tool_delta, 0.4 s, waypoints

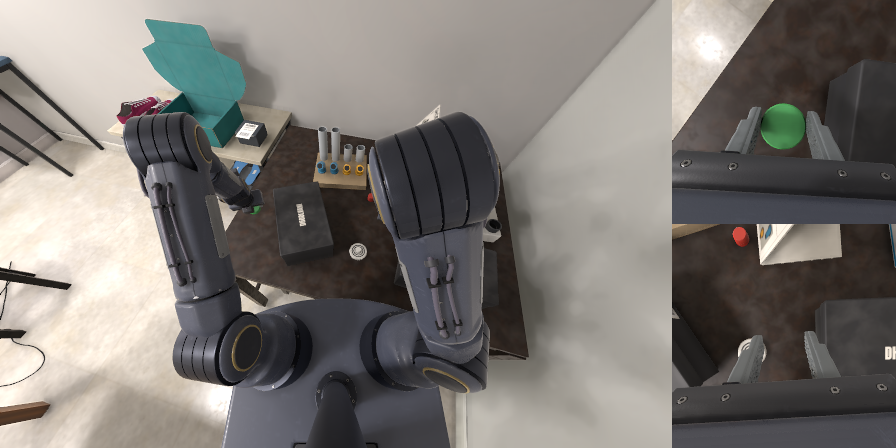R 188 615 384, 11 92 38, 96 0 -27, 44. L -324 715 514, -11 91 41, 96 0 27, 48. Base. Head 0 59. Camera 847, 0 86 52, 100 0 0

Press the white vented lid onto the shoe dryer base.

R415436587521501454500 L487525356500500500498 B500500500
